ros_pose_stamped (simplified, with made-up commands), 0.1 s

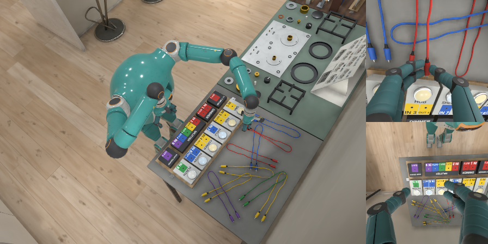R 339 -154 335, 0 0 -100, 0 100 0, 68, tips 0 -43 145, 12 42 146, -12 42 146. L 614 150 47, 1 -11 -99, 16 -98 11, 6, tips 0 12 145, 12 -12 147, -12 -11 147. Base. Camera 919 -521 1475, -38 30 -87, 78 61 -13
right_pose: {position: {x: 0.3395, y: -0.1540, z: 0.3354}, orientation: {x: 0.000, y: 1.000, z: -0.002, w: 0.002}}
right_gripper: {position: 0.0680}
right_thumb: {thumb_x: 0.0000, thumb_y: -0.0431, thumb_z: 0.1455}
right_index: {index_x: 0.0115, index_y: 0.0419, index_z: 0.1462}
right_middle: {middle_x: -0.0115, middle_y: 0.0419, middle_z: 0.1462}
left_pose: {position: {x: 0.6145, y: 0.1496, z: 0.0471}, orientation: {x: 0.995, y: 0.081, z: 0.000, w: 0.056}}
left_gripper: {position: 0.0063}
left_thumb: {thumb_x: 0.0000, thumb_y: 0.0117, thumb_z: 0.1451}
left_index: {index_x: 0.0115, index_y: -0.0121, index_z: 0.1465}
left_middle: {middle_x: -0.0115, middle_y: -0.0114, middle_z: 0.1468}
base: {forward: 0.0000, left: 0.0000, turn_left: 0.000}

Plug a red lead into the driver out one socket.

right_pose: {position: {x: 0.3396, y: -0.1535, z: 0.3353}, orientation: {x: 0.000, y: 1.000, z: -0.002, w: 0.002}}
right_gripper: {position: 0.0699}
right_thumb: {thumb_x: 0.0000, thumb_y: -0.0441, thumb_z: 0.1455}
right_index: {index_x: 0.0115, index_y: 0.0432, index_z: 0.1462}
right_middle: {middle_x: -0.0115, middle_y: 0.0432, middle_z: 0.1462}
left_pose: {position: {x: 0.6147, y: 0.1481, z: 0.0954}, orientation: {x: 0.965, y: 0.204, z: -0.012, w: 0.166}}
left_gripper: {position: 0.0000}
left_thumb: {thumb_x: 0.0000, thumb_y: -0.0050, thumb_z: 0.1373}
left_index: {index_x: 0.0115, index_y: 0.0010, index_z: 0.1414}
left_middle: {middle_x: -0.0115, middle_y: 0.0019, middle_z: 0.1416}
base: {forward: 0.0000, left: -0.0001, turn_left: 0.000}
